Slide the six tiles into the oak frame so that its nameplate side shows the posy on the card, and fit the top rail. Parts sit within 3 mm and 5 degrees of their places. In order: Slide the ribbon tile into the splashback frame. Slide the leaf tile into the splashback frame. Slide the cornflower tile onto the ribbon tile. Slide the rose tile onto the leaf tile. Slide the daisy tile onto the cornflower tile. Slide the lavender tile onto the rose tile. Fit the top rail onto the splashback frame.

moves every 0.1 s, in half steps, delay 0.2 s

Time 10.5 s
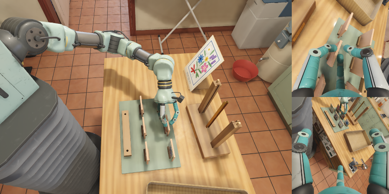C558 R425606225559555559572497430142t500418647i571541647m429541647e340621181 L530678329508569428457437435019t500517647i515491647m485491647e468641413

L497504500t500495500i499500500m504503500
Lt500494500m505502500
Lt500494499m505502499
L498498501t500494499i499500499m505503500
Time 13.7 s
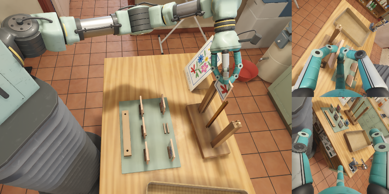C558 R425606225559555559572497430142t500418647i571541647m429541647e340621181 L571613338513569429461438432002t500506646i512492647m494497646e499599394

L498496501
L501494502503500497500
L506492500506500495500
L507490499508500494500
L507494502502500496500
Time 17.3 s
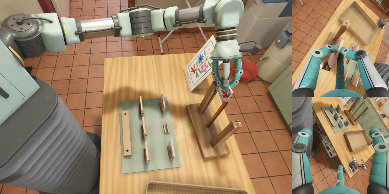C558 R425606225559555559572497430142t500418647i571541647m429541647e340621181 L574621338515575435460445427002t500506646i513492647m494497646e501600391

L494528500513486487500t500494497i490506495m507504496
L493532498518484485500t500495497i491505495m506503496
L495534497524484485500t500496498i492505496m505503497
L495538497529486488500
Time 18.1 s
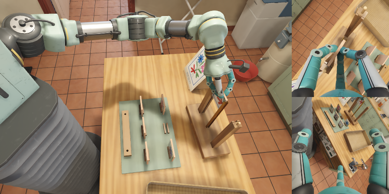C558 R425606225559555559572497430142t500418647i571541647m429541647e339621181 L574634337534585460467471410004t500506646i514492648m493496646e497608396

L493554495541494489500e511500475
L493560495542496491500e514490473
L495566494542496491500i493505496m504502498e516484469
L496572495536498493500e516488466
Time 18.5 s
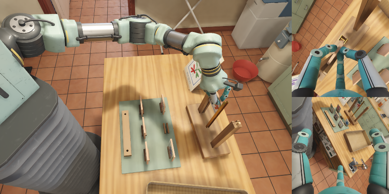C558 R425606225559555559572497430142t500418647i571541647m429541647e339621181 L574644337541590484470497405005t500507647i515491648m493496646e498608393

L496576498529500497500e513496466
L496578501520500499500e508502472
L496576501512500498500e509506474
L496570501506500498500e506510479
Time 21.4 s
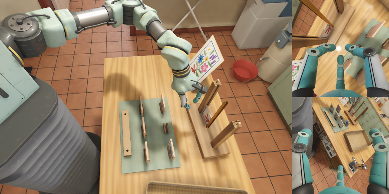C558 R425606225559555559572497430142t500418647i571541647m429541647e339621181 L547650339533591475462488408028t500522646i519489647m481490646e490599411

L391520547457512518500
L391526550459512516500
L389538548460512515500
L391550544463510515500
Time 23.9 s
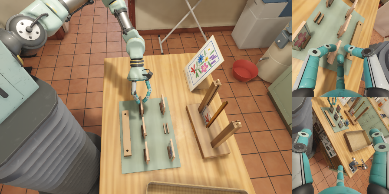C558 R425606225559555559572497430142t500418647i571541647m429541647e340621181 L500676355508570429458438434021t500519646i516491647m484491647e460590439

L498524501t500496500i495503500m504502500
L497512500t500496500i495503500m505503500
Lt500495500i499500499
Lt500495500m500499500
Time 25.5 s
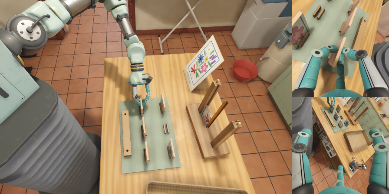C558 R425606225559555559572497430142t500418647i571541647m429541647e340621181 L500680355508570429458438434002t500506645i512493646m494497643e462592438

L532436486
L557424471
L570416459
L576412447
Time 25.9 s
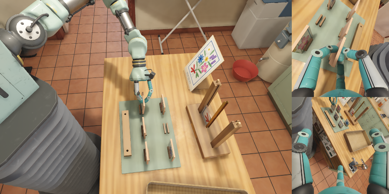C558 R425606225559555559572497430142t500418647i571541647m429541647e340621181 L504671354508570429458438434002t500506645i512492646m494497643e461589439

L576412441
L575412434
L574412433499498498500
L575414434499496498500e566520448
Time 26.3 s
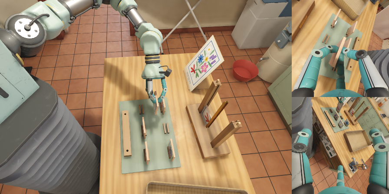C558 R425606225559555559572497430142t500418647i571541647m429541647e340621181 L520654342508570429458438434002t500506645i512492646m494497643e468594434

L578416437499494498500e568514441
L583418441
L587422445500496500500
L594424453500496500500
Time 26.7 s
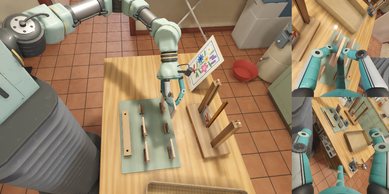C558 R425606225559555559572497430142t500418647i571541647m429541647e340621181 L533640332510569429459438433002t500506645i512492646m494497643e477596427

L600426461
L605430469499496498500
L606434477
L601440483i481513487m514507491
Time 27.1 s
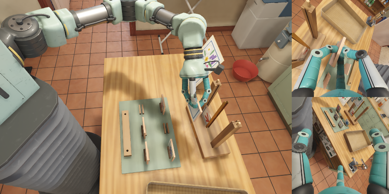C558 R425606225559555559572497430142t500418647i571541647m429541647e340621181 L550627323511570429460437433002t500506645i512492646m494497643e489597413

L592444488502498499500
L573454494
L550464497
L526478499
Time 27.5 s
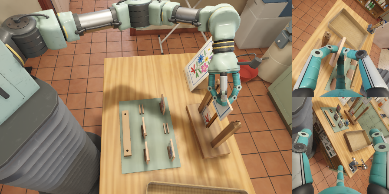C558 R425606225559555559572497430142t500418647i571541647m429541647e340621181 L569617320512569429461437432002t500507645i512492646m494497643e499592396

L510488502
hold
hold
hold
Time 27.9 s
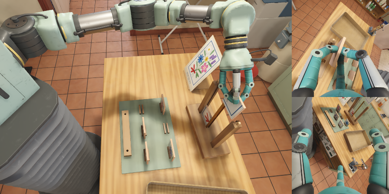C558 R425606225559555559572497430142t500418647i571541647m429541647e340621181 L574614320512570429461438432002t500507645i512492646m494497643e503588387

L497498500499498498500
L500500500498498494500
L504502502495500488500
L507504505493500485500
L508506506493500488500
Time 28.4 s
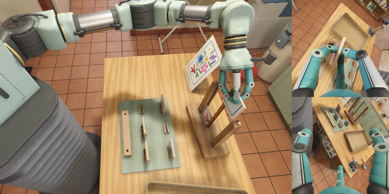C558 R425606225559555559572497430142t500418647i571541647m429541647e340621181 L575614320513569429461438432002t500507645i512492646m494497643e502588388

L507506505492500494500i482514487
L507506505493500498500
L505506503493500498500
L504506502
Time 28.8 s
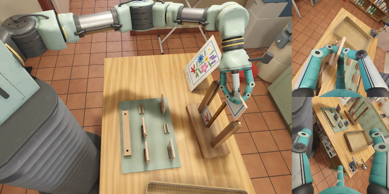C558 R425606225559555559572497430142t500418647i571541647m429541647e340621181 L577615321518565426456438435002t500507645i512493646m494497643e502592390

L501508502
L498508501
L497508503
L497506505
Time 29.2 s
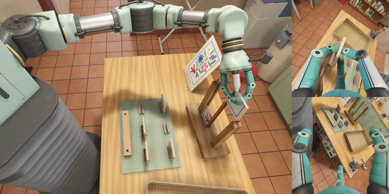C558 R425606225559555559572497430142t500418647i571541647m429541647e340621181 L578617321519563424456436437002t500507645i512493646m494497643e502593390

L495504507501500502500
L495504504504500502500
L497506500507500502500
L498506494508500501500
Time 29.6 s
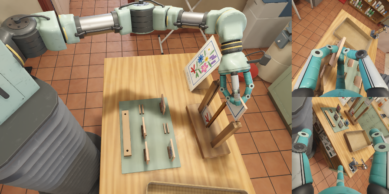C558 R425606225559555559572497430142t500418647i571541647m429541647e340621181 L578619321518563425456436436002t500507645i512493646m494497643e502593390

L498508494508500501500
L498508494507500499500
L497508497506500500500
L496510498
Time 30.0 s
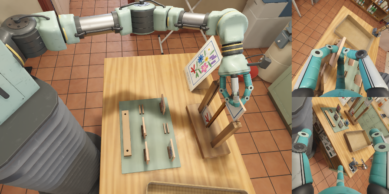C558 R425606225559555559572497430142t500418647i571541647m429541647e340621181 L578621321518566427457439434002t500507645i512493646m494497643e502593388

L496508498503500500500
L497506500
hold
hold
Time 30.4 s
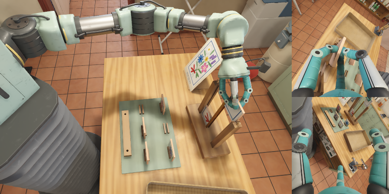C558 R425606225559555559572497430142t500418647i571541647m429541647e340621181 L578623320518568429457441432002t500507645i512493646m494497643e502593388

hold
hold
Lt500489494i481514487
L496496501
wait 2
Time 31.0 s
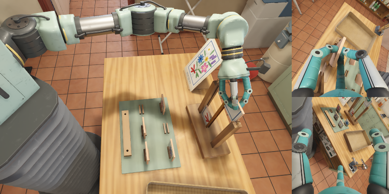C558 R425606225559555559572497430142t500418647i571541647m429541647e340621181 L578623320518569430457441432002t500507646i512493646m494498643e503593387

L496506501504494499500
L494516500509488495500t500492495i485512490m510505494
L493526498515484490500t500494497i488511492m507503496
L493528498519482489500t500496498i490509494m505502498
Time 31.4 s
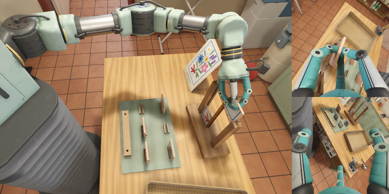C558 R425606225559555559572497430142t500418647i571541647m429541647e340621181 L578624320519570431458442430002t500507646i512493646m494498643e502593388

L493532498524482488500t500496499i492508495m504501499
L495534497529482488500t500497499i492507495m503500499
L495538494535484489500i492506496m502500499
L494540492539486491500t500496498i493503497
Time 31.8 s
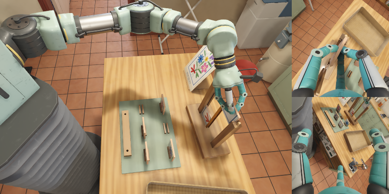C558 R425606225559555559572497430142t500418647i571541647m429541647e340621181 L578630320531576443463455419004t500508646i513494647m493498644e501595392

L495544494542488491500i493503497m502499500
L495546494544490490500t500497498
L495552494544492487500m501500500
L495554494544492487500t500498499i493504496
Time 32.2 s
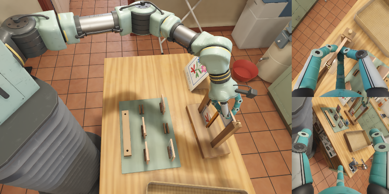C558 R425606225559555559572497430142t500418647i571541647m429541647e340621181 L578639319540585466468478408005t500507646i514492648m493497645e502593389

L493562495544494487500
L493566495542496488500
L495574497536498490500i493505496
L496578498529498494500
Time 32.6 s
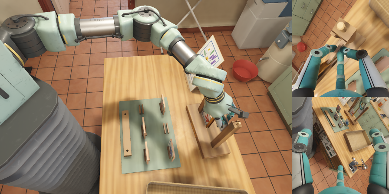C558 R425606225559555559572497430142t500418647i571541647m429541647e340621181 L577650319548587492471507404006t500508646i514490648m492497645e505592380

L497580500520498496500
L496576501514500498500
L497568503507500499500
L497558503
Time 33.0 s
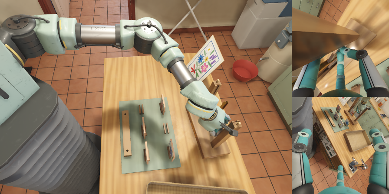C558 R425606225559555559572497430142t500418647i571541647m429541647e340621181 L577664319551586507473524407007t500508646i515490648m492497645e506597371

L497542503
L497526503
L498510501
hold
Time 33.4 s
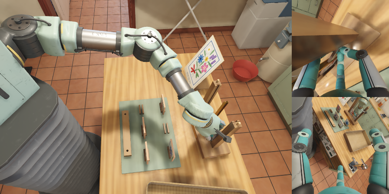C558 R425606225559555559572497430142t500418647i571541647m429541647e340621181 L577675319551585509473526407007t500508646i515490648m492497645e506603368

hold
hold
hold
Lt500498499m501500499
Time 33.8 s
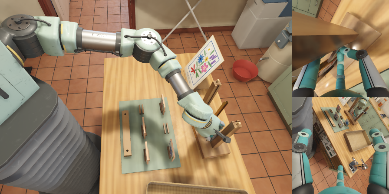C558 R425606225559555559572497430142t500418647i571541647m429541647e340621181 L577675319551585509473526407007t500508646i515490648m492497645e505604367

L497496503t500502500i495504497m498498500
L497494503t500509500i500502498m493495501
L498490501t500513501i503500499m489493502
L497480500t500512501i504499499
L496468501i503499499
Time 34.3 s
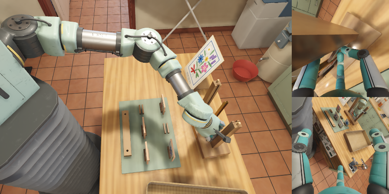C558 R425606225559555559572497430142t500418647i571541647m429541647e340621181 L577675319551585509473526407014t500513646i516490648m489494645e506604368

L497458503
L497448503
L490432501491502505500
L478420495481506508500
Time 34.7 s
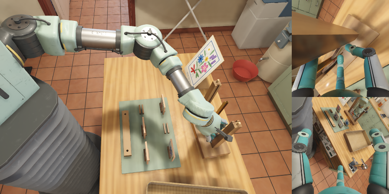C558 R425606225559555559572497430142t500418647i571541647m429541647e340621181 L577669319551585509473526407028t500522647i519489647m481489647e506600369

L457424486470510514500
L439438480464512517500
L430462475461512519500
L426482474459512519500
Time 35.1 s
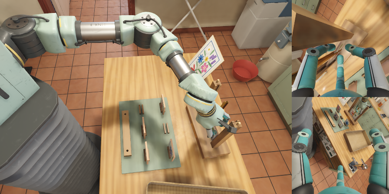C558 R425606225559555559572497430142t500418647i571541647m429541647e340621181 L572657316546588496468513406028t500522647i520489647m481489647e505595376

L427498472459512519500
L430506475459514519500
L431512477460514521500i499500500
L431520477460514521500
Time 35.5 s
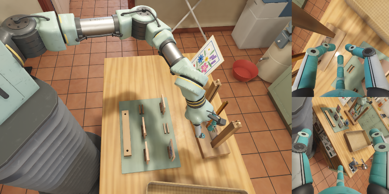C558 R425606225559555559572497430142t500418647i571541647m429541647e340621181 L558654311535589471461485409028t500522647i520489647m481489647e502597387

L430528478459512519500
L429538481459512519500
L429548481462512516500
L435554481466512515500
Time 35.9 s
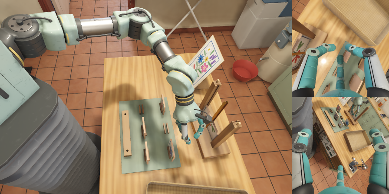C558 R425606225559555559572497430142t500418647i571541647m429541647e340621181 L546658305521582447457458420028t500522647i519489647m481489647e498604396

L447552484473508512500
L464544488484504508500
L482526494491502505500
L490510498
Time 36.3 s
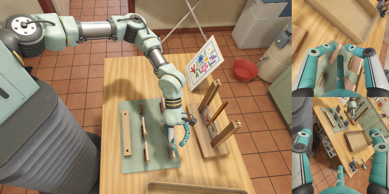C558 R425606225559555559572497430142t500418647i571541647m429541647e340621181 L535668302510571431457440432028t500522647i519489647m481489647e493613402

hold
hold
hold
L498516501t500495500i497502500m504502500
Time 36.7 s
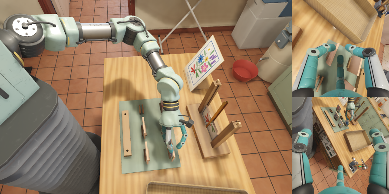C558 R425606225559555559572497430142t500418647i571541647m429541647e340621181 L533670301508570429458438434028t500522647i519489647m481489647e492616402

L498536501t500494500i496503500m505503500
L496550501t500494500i496503500
L496546501t500494500i496503500m505503500
L497534500t500494500i495502500m505503500
L498522501t500494500i495502500m505503500
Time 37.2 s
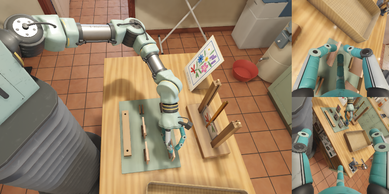C558 R425606225559555559572497430142t500418647i571541647m429541647e340621181 L533676301508570429458438434019t500517647i516491647m485491647e491619401

L500512503t500494500i497501500m505503500
Lt500493499i500500499m505503499
Lt500493499m506503499
Lt500497499i496502499m502501499
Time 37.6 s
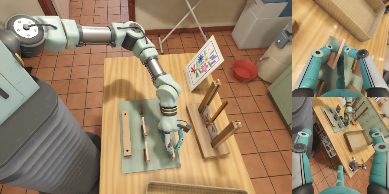C558 R425606225559555559572497430142t500418647i571541647m429541647e340621181 L533681301509569429458438434009t500511648i513493648m490495647e491621400

Lt500493496i488506495m508504495
Lt500488492i481510490m515508490
Lt500485490i478512486m519511486
Lm518510487
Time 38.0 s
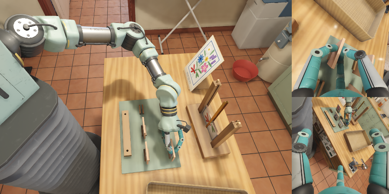C558 R425606225559555559572497430142t500418647i571541647m429541647e340621181 L533681301508570429458438434005t500507647i514493648m493496647e491622400

L497496500
L497494500
L497490500
L498484501
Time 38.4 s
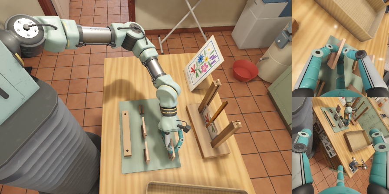C558 R425606225559555559572497430142t500418647i571541647m429541647e340621181 L533681301509570429458438434002t500506646i513494647m494497646e491622400

L498472501
L500462503
L509444511
L520428520
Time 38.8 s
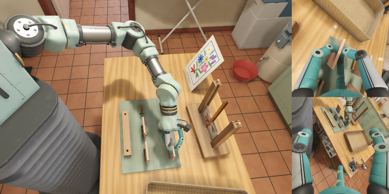C558 R425606225559555559572497430142t500418647i571541647m429541647e340621181 L533678301509570429458438434002t500506646i513493647m494497646e491620401

L534408534
L544396544
L554390552
L555392553500498500500
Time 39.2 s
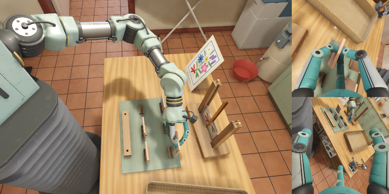C558 R425606225559555559572497430142t500418647i571541647m429541647e340621181 L537665305509570429458438434002t500506646i513493647m494497646e491615403

L558392556500496500500
L557394559500496500500
L559396561500496500500
L560400562500496500500
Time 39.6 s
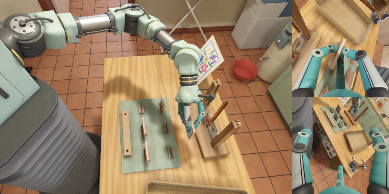C558 R425606225559555559572497430142t500418647i571541647m429541647e340621181 L548646315510570429459438433002t500506646i513493647m494497646e492606407

L562402565500496500500
L562406565500496500500
L561412564
L554422559
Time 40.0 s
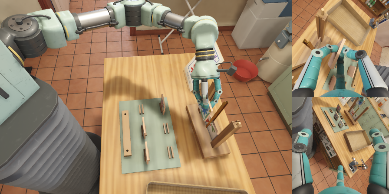C558 R425606225559555559572497430142t500418647i571541647m429541647e340621181 L559628326511570429461437433002t500506646i513493647m494497646e493598406

L544438546
L531454534
L515474518
hold
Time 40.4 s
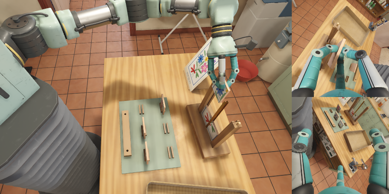C558 R425606225559555559572497430142t500418647i571541647m429541647e340621181 L570615337511569429461437432002t500506646i513493647m494497646e497589400

hold
hold
L498500501499496496500
L503502503496494493500
L505504503495492491500
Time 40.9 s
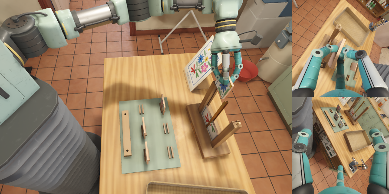C558 R425606225559555559572497430142t500418647i571541647m429541647e340621181 L571613338512570429461438432002t500506646i513493647m494497646e498588399

L507504505492494491500
L507506505492496494500
L508506506492498496500
L507506505
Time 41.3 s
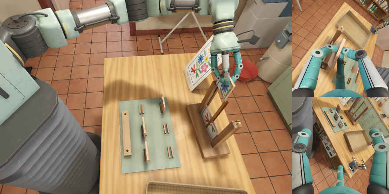C558 R425606225559555559572497430142t500418647i571541647m429541647e340621181 L572615338518567428461438432002t500506646i513493647m494497646e496590402

L505506503497500500500
L500506500
L498508501
L496510501
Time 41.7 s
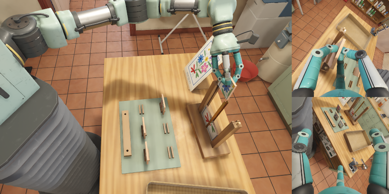C558 R425606225559555559572497430142t500418647i571541647m429541647e340621181 L574616339519564426461436434002t500506646i513493647m494497646e496592402

L497506505
L497504505
L498502504503500500500
L497506500506500500500
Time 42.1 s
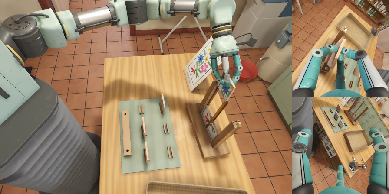C558 R425606225559555559572497430142t500418647i571541647m429541647e340621181 L574618339519564426461436434002t500506646i513493647m494497646e496593402

L496506495507500502500
L498508494507500502500
L498508494507500502500
L497510497506500500500
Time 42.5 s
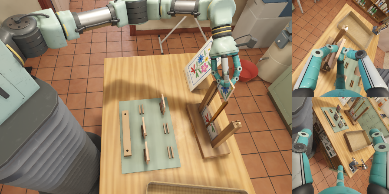C558 R425606225559555559572497430142t500418647i571541647m429541647e340621181 L575620339519566427461437433002t500506646i513493647m494497646e496593402

L497510497504500499500
L497510497504500499500
L497506497
L496502498
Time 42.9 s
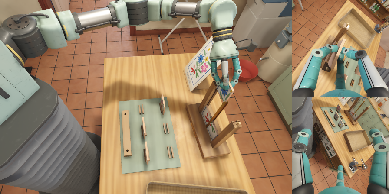C558 R425606225559555559572497430142t500418647i571541647m429541647e340621181 L575622339518569430461439431002t500506646i513493647m494497646e497593401

hold
hold
hold
L497504500503496497500t500488493i481510489m515508490
